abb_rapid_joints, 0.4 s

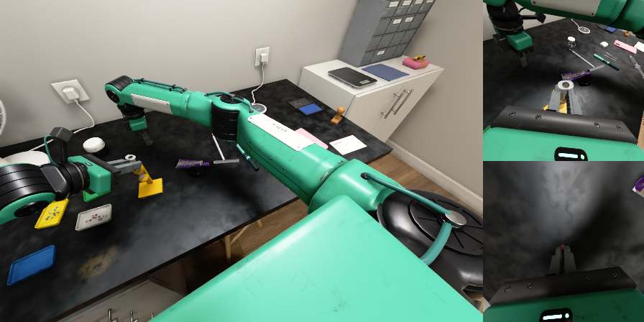R joints 84 -2 -81 38 79 -91 -48, 769 5 24, -1 1 -100, -100 6 1, 5. L joints 90 51 -95 125 60 -32 31, 552 50 129, 44 -72 -54, -85 -52 0, 13. Torso joints 464. Base. Camera 124 -39 503, 57 -34 -75, -51 -86 0
T_ROB_R: MoveAbsJ [83.8,-1.8,-80.7,38.0,79.4,-90.6,-47.5], vmax, fine, tool0;
T_ROB_R: g_MoveTo 4.9;
T_ROB_L: MoveAbsJ [89.9,51.0,-95.1,125.3,60.2,-32.1,31.5], vmax, fine, tool0;
T_ROB_L: g_MoveTo 12.6;
Set_torso [464.3];
Set_base [0.0,0.0,0.0];

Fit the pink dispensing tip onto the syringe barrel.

T_ROB_R: MoveAbsJ [85.4,7.3,-76.9,53.8,84.0,-90.4,-24.4], vmax, fine, tool0;
T_ROB_R: g_MoveTo 4.4;
T_ROB_L: MoveAbsJ [93.6,51.0,-94.1,125.7,65.2,-33.8,30.3], vmax, fine, tool0;
T_ROB_L: g_MoveTo 8.0;
Set_base [-0.1,0.0,0.0];
